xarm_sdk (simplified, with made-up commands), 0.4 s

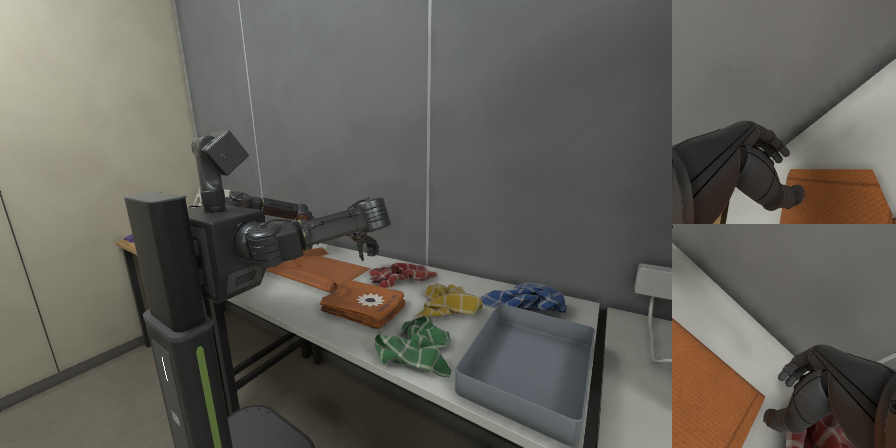R 627 -122 66, 7 0 -100, 100 1 7, 38, tips 13 14 104, 18 64 105, 3 65 105, -11 65 102, -23 67 92. L 716 225 52, 7 0 -100, -99 -8 -7, 38, tips 13 -14 104, 17 -65 105, 3 -65 105, -11 -65 102, -24 -67 92. Base. Camera -412 -874 547, 73 64 -25, 65 -76 -6
right.set_servo_cartesian([626.5, -122.0, 66.0, 175.8, 0.0, 90.4])
right.set_gripper_position(397)
right.move_thumb(12.6, 14.2, 104.4)
right.move_index(17.5, 64.3, 105.4)
right.move_middle(3.5, 64.7, 105.0)
right.move_ring(-10.6, 65.5, 102.1)
right.move_little(-23.2, 66.6, 91.8)
left.set_servo_cartesian([716.4, 224.9, 52.5, -175.9, -0.1, -85.4])
left.set_gripper_position(402)
left.move_thumb(12.8, -13.9, 104.1)
left.move_index(17.5, -64.7, 105.3)
left.move_middle(3.1, -64.6, 105.0)
left.move_ring(-10.6, -65.2, 102.0)
left.move_little(-23.6, -66.6, 92.0)
base.move(0.0, 0.0, 0.0)

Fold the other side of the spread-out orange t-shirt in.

right.set_servo_cartesian([624.5, -108.3, 19.5, 178.3, 0.1, 90.4])
right.set_gripper_position(404)
right.move_thumb(12.7, 13.9, 104.4)
right.move_index(17.5, 64.0, 105.3)
right.move_middle(3.5, 65.2, 104.9)
right.move_ring(-10.6, 65.3, 102.1)
right.move_little(-23.2, 66.4, 91.8)
left.set_servo_cartesian([716.8, 240.4, 18.3, -178.5, 0.0, -84.9])
left.set_gripper_position(406)
left.move_thumb(12.9, -13.6, 104.1)
left.move_index(17.4, -65.1, 105.3)
left.move_middle(3.1, -64.8, 105.1)
left.move_ring(-10.6, -65.0, 102.0)
left.move_little(-23.5, -66.9, 92.1)
base.move(-0.2, 0.2, 0.0)
